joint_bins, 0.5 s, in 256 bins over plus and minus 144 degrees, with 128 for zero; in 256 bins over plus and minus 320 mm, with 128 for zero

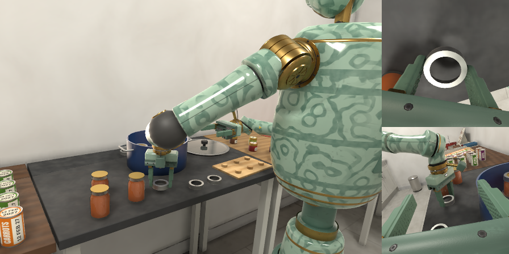R joints 29 10 -41 78 128 -61 110, 438 93 193, 1 100 -1, 100 -1 0, 90. L joints 35 52 -53 95 85 -95 25, 412 339 34, 0 0 -100, -61 -79 -1, 58. Torso joints 438. Base. Camera -363 817 479, 77 -59 -25, -60 -80 6

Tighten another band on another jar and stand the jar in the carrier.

128 128 128 128 128 128 128 210 136 140 130 138 144 118 168 109 128 128 128 128
